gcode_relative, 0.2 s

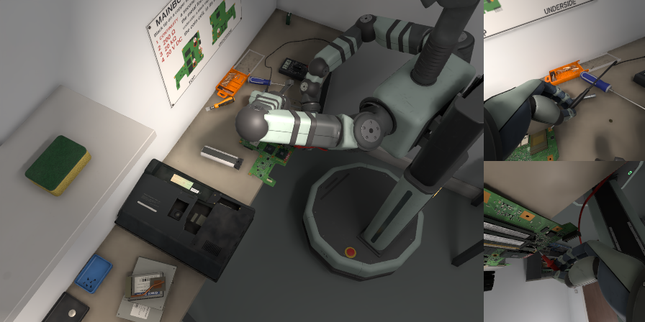R 234 219 788, -40 92 4, -63 -24 -74, 5, tips 12 29 104, 20 46 106, 6 46 106, -8 36 47. L 470 188 789, 21 -48 -85, -91 -41 0, 5, tips 13 -31 104, 20 -48 105, 6 -48 105, -8 -36 47. Base. Camera -184 821 1971, 38 -30 -87, -67 -74 -4

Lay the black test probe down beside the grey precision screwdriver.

T1 G91 G1 X0.0 Y0.0 Z0.0 A0.0 B0.0 C0.0 S0.0
T2 G91 G1 X0.0 Y0.0 Z0.0 A0.0 B0.0 C0.0 S0.0
